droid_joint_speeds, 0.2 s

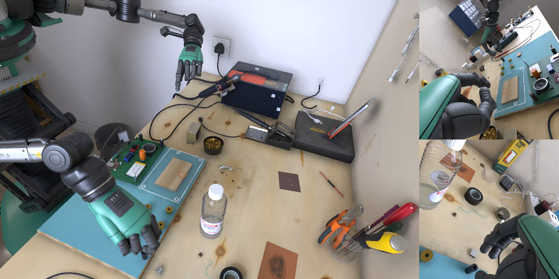R joints 66 22 -44 59 27 -63 32, 731 -214 81, 6 -2 -100, 99 -12 6, 23, tips 15 28 124, 23 66 125, 7 66 125, -10 40 66, -22 39 59. L joints 69 61 -58 80 126 -61 -67, 577 248 168, 14 -33 -93, -34 87 -36, 0, tips 32 -78 95, 29 -110 121, 6 -41 64, -10 -37 59, -22 -37 54. Torso joints 218. Base. Camera 926 -399 558, -27 72 -64, 91 41 7

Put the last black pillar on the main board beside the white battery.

[-0.03, -0.05, -0.01, -0.15, -0.03, 0.14, -0.02, 0.76, 0.000, 0.000, 0.000, 0.000, 0.000, 0.000, 0.000, 0.000, 0.000, 0.000, 0.000, 0.000, 0.000, 0.000, 0.000, 0.00, 0.00, 0.00, 0.00, 0.00, 0.00, 0.00, 1.00, 0.000, 0.000, 0.000, 0.000, 0.000, 0.000, 0.000, 0.000, 0.000, 0.000, 0.000, 0.000, 0.000, 0.000, 0.000, 0.000, 0.000, 0.000, 0.00]
